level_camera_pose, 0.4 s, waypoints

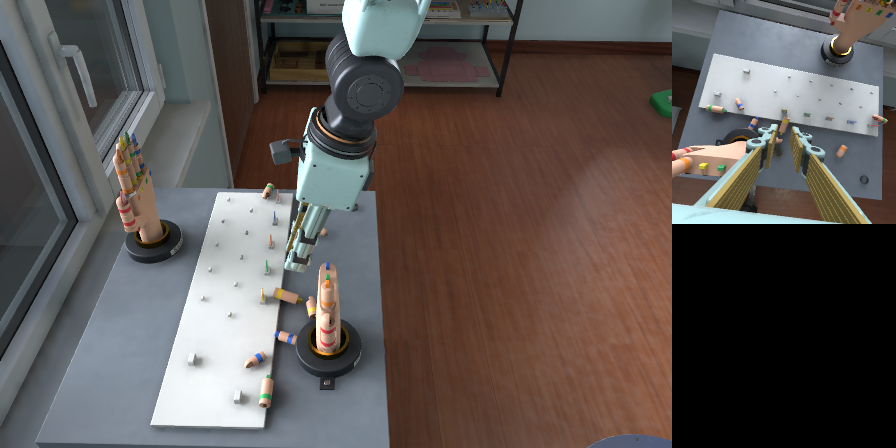R -59 624 618, -28 96 6, 0 -6 100, 26. Base. Camera 1544, 0 67 74, 100 -1 0
R485656404472596506500494600026 B500500500

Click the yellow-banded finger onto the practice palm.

R482665406482598505511497599026
